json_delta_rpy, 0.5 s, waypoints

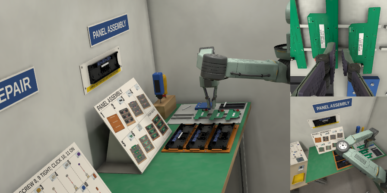R 616 -84 57, 1 1 -100, 99 13 1, 11. Base. Camera -59 1842 694, 45 -85 -27, -89 -44 -13

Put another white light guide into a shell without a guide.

{"arm": {"position": {"x": -24.4, "y": -136.3, "z": 1.6}, "rotation": {"roll": -0.4, "pitch": 0.3, "yaw": 0.0}}, "base": {"forward": 0.1, "left": 0.0, "turn_left": 0.0}}
